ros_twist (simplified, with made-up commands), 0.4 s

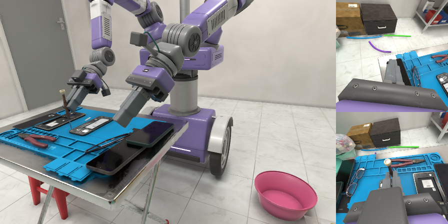R 659 -110 85, 83 7 -56, 9 -100 0, 8. L 753 169 121, 70 -31 -64, -40 -92 0, 0. Camera 1045 421 272, -84 -42 -35, -44 90 -4

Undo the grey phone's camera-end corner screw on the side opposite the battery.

right_twist: {linear: {x: 0.007, y: 0.016, z: 0.000}, angular: {x: -0.01, y: -0.03, z: -1.17}}
right_gripper: {position: 0.000}
left_twist: {linear: {x: 0.000, y: 0.000, z: 0.000}, angular: {x: 0.00, y: 0.00, z: 0.00}}
left_gripper: {position: 0.000}
